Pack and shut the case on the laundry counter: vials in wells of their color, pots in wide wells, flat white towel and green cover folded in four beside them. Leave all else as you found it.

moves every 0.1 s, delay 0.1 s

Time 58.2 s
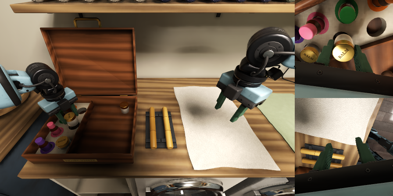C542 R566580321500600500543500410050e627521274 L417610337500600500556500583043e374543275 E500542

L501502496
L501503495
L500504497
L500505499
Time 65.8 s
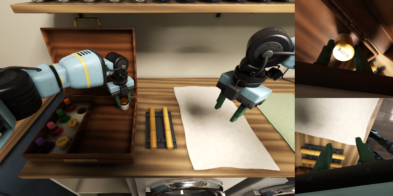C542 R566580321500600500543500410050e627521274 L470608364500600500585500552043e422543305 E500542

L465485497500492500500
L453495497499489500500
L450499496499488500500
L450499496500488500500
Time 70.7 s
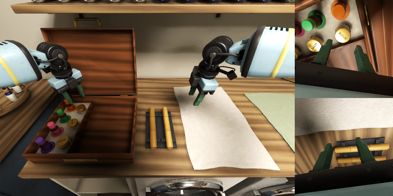C542 R548592355492599510504510401050e604527296 L422598358501600500553499585050e389538289 E500542

R495503510 L550494500502487497500
L552497499502487497500
L552499499502487497500e522495513
L552499500502487497500
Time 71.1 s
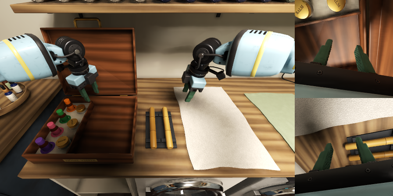C542 R545594360492599512498512401050e601528297 L443595358504600504536495593050e398537295 E500542

L551498500502487497500
L552498500502487497500
L552498500503487497500
L551498500503487497500
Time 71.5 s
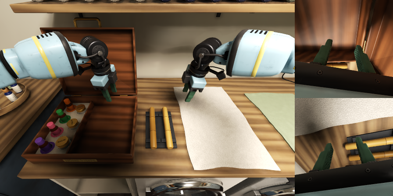C542 R545594360492599512498512401050e602528297 L466595358507599508516491598050e410536300 E500542

L547498500502488497500
L529499500501492498500
L510500500
hold
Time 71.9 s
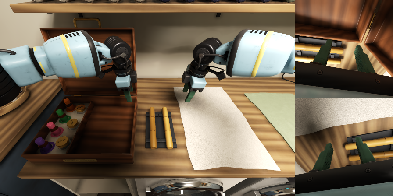C542 R545594360492599512498512401050e601528297 L482594358508599512501488599050e418535303 E500542

hold
hold
hold
B500499500
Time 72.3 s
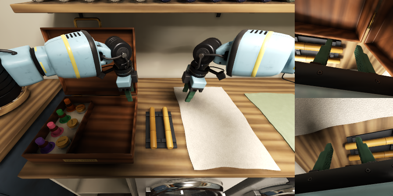C542 R545594360492599512498512401050e601528297 L482594358509599512502488599050e418535303 E500542

L500500500 B500496500
B500492500
B499488500
B499483500
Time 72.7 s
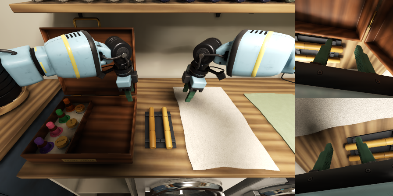C542 R546594360492599512498512401050e603528297 L482594358509599512502488599050e419535303 E500542

B499479500
B499476501
B498473501
B498470501
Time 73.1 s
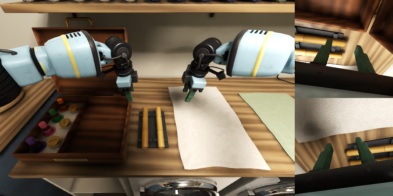C542 R545594360492599512498512401050e602528297 L482594358509599512502488599050e418535303 E500542

B498467500
B498465500
B498464500
B498463501
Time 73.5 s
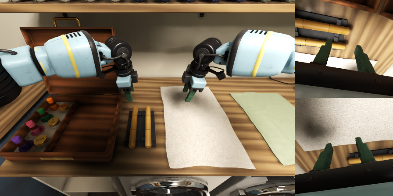C542 R545594360492599512498512401050e601528297 L482594358509599512502488599050e418535303 E500542

B498462501
B498462501
B498462500
B498463500
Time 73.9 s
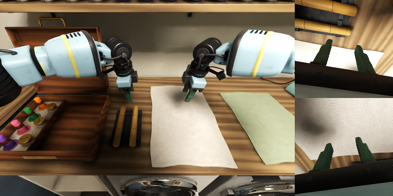C542 R545594360492599512498512401050e604528297 L482594358509599512502488599050e420535303 E500542

B498465501
B499467501
B499469500
B498471500
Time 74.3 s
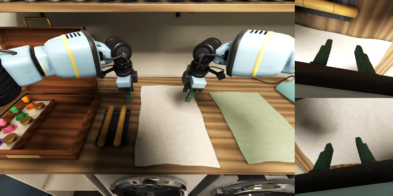C542 R545594360492599512498512401050e603528297 L482594358509599512502488599050e420535303 E500542

B498474501
B499477501
B499481500
B499485500
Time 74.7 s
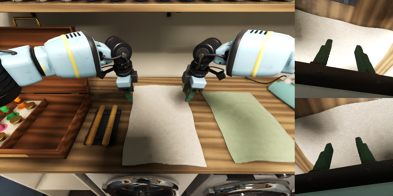C542 R545594360492599512498512401050e602528297 L482594358509599512502488599050e419535303 E500542

B500489500
B500494500
hold
hold
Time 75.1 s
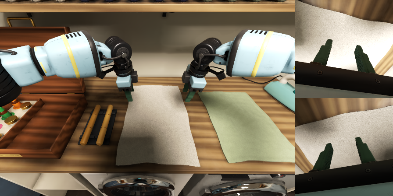C542 R545594360492599512498512401050e601528297 L482594358509599512502488599050e418535303 E500542

hold
hold
hold
R501505500 L500504500
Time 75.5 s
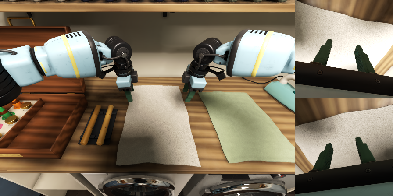C542 R545594360492599512498512401050e601528297 L482594358509599512502488599050e418535303 E500542

R501521500497500498500 L496521502497500502500
R503539500495500497500 L493539503495500504500
R504548500494500496500 L492547504494501504500
R505546500494501496500 L493545504495501504500
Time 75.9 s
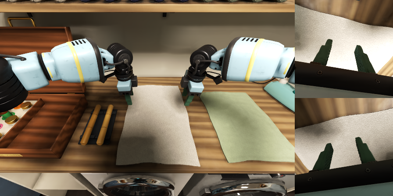C542 R547608359496600506498506400050e598535299 L479608359505600506503494600050e421543304 E500542

R503544499495501496500 L493543502496501504500
R503540499496500497500 L495540501496501503500
R502533499 L496533501
R501524500 L499525501
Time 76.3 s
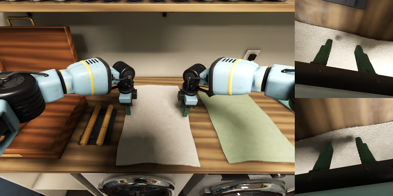C542 R548623359500600500498500400050e594545303 L477623360500600500504500600050e426552305 E500542

R500515500500500500500 L500514500
R500512499 L500508500
R500509499 L500508501499500501500
R500507499 L500506500
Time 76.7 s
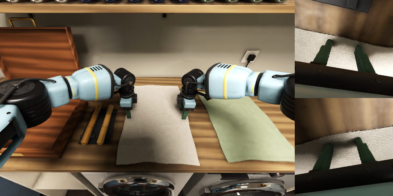C542 R548626361500600500498500400050e593546304 L477627361501600500504500600050e427554306 E500542

R500505499 L500505500
R500504499 L500504501
R500503499 L500503501
R500503499499500500490 L500502500500500500490
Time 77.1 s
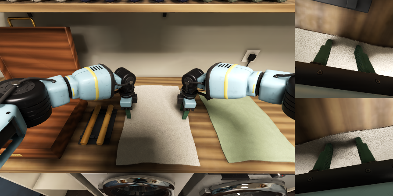C542 R548625360500600500498500400050e593545303 L477626360500600500504500600050e427553306 E500542

R500502499499500500490 L500502500500500500490
R500502499500500500490 L500502501500500500490
R500502500500500500490 L500502501500500500490
R500503500500500500490 L500502500500500500490
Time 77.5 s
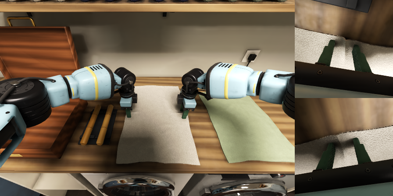C542 R548625359500600500498500400031e593545303 L477626360500600500504500600030e427553306 E500542

R500503500500500500490 L500502500500500500490
R500503500499500500490 L500503500500500500490
R501503500499500500490 L500503500500500500490
R501503500500500500490 L500503500500500500490
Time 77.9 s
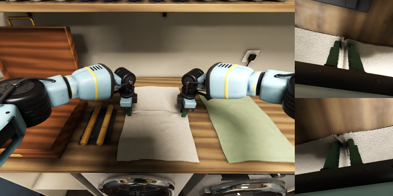C542 R548625360500600500498500400014e593545303 L477626360500600500504500600013e427553306 E500542

R501504500500500500494 L500504500500499500494
R501504500500500500494 L500504500500499500495
hold
L499504501
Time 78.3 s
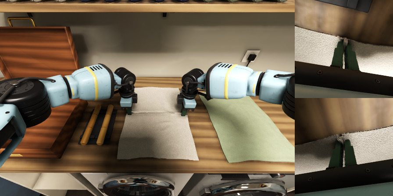C542 R548625360500600500498500400006e594545303 L477626360500600500503500600006e427553306 E500542

hold
hold
R501483500 L500482500
R501461501 L500461500
R500448502 L500448501500500500490
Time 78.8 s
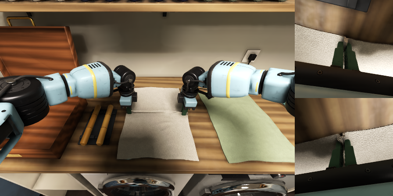C542 R548617359500600500498500400006e595541301 L477618360500600501503499600005e425548305 E500542

R500449499 L499449499
R500450500 L500450499
R500451501 L500450500
R500451501e496476497 L500450500
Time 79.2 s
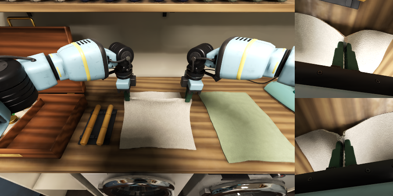C542 R548592359500600500498500400006e596531300 L477593360500600500503500600005e424538304 E500542

R500451502e494475496 L500451501
R499453509501500500500 L500452506501501500500
R500458517504500500500 L500456513503500500500
R500467528510499499500 L500465525509499500500
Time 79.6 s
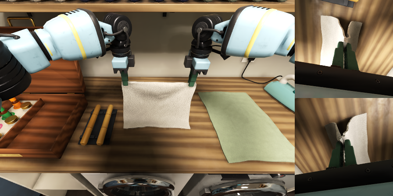C542 R548574363499600503498503400006e592522299 L477575363500600502503498600005e428528304 E500542

R500475537516499499500 L501475534515498500500
R500482542518498499490 L501481539519498500500
R500488539518498499500 L500486537519498500500
R499506515512499500500 L500503517512498500500
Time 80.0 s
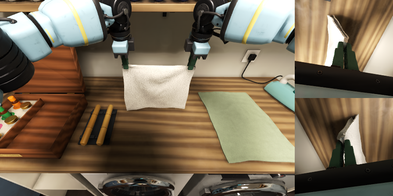C542 R547566379500597526500526403005e588520300 L477566378500597526501474597004e432524303 E500542

R500523488504500500500 L500520492
R501531470498500500500 L500531473499500500500e470506497
R500532463495500500500e524503491 L499533464496500499500e470506496
R500535460494500500500e521504492 L499535461495499500500
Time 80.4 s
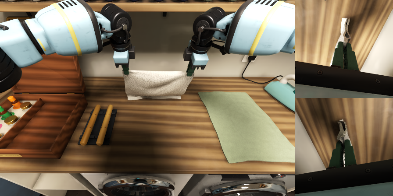C542 R547577370501596526500526404005e597521297 L477577369500596527500473596004e421526302 E500542

R500535461494500501500e521507492 L499535461494500500500
R500535461494500501500e519509493 L500535462494500500500
R500534461494499500500e515510495 L500535462494500500500
R500534461494499500500e513509495 L499535461493500500500
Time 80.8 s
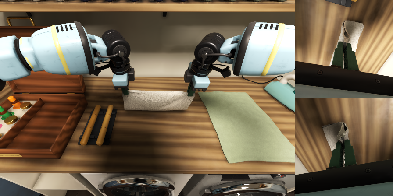C542 R547592353500598519501519402005e605525294 L477592353500598520500480598004e413531301 E500542

R500534460493500500500 L499535461493500500500
R500533461494500500500 L500535461494500500500
R500534461494500500500 L500536461494500500500
R500534461493500500500 L499534462494500500500
